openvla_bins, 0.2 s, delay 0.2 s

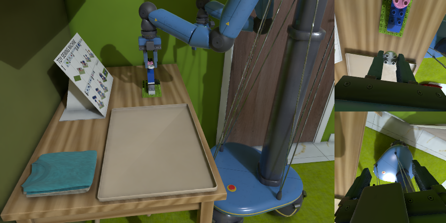R 189 -370 1426, 2 86 51, 78 -33 53, 94. L -73 -211 1138, 2 86 51, 99 -7 8, 30. Base. Camera 574, -2 -86 -51

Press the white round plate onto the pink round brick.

128 128 128 128 128 128 255 125 114 153 128 129 129 2 128 128 128
